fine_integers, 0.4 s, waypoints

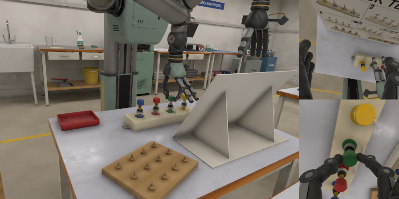R 408 -78 107, 0 1 -100, 98 19 0, 22, tips 0 -20 145, 23 104 128, 0 20 148, -23 104 128. L 620 94 312, 0 0 -100, 0 -100 0, 126, tips 0 76 145, 23 -74 147, 0 -74 147, -23 -74 147. Base. Camera 982 -713 357, -71 63 -30, 65 76 7
40792,-7819,10749,-19913,-24232,-133,2192,0,-1975,14516,2303,10354,12827,0,1987,14816,-2303,10354,12827,62002,9444,31232,-31404,2,35,12610,0,7575,14485,2303,-7409,14653,0,-7409,14653,-2303,-7409,14653,0,0,0

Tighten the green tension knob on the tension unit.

40907,-7852,10773,-19851,-24271,-110,5274,0,-3673,14445,2303,10379,12855,0,3177,14815,-2303,10379,12855,62024,9446,31219,-31401,2,22,12610,0,7576,14485,2303,-7409,14653,0,-7409,14653,-2303,-7409,14653,9,0,1
